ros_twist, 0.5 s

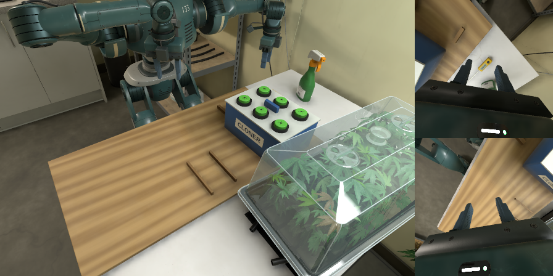R 302 -104 256, -6 6 -100, 63 77 1, 52. L 266 360 165, -2 1 -100, -52 86 2, 52. Base. Camera 1003 -400 681, -61 39 -68, 53 85 1

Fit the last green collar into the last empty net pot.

right_twist: {linear: {x: -0.061, y: -0.164, z: 0.030}, angular: {x: -0.09, y: -0.12, z: 0.31}}
right_gripper: {position: 0.052}
left_twist: {linear: {x: 0.000, y: 0.000, z: 0.000}, angular: {x: 0.00, y: 0.00, z: 0.00}}
left_gripper: {position: 0.052}
cmd_vel: {linear: {x: 0.000, y: 0.000}, angular: {z: 0.000}}
